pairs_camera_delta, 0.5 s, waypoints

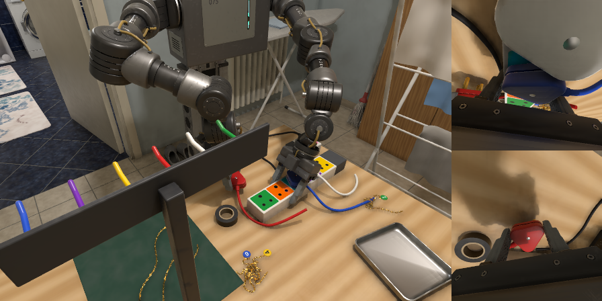R 21 80 830, 16 65 74, 35 -74 57, 57. L 165 118 812, -38 88 29, 60 48 -64, 68. Camera 618, -2 -79 -61

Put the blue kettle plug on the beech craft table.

R: position x=+0 y=+6 z=+5 rotation rx=+0.1 ry=+0.5 rz=+0.3 grip=+17 | L: position x=+0 y=-1 z=+1 rotation rx=+0.0 ry=+0.1 rz=+0.1 grip=+16
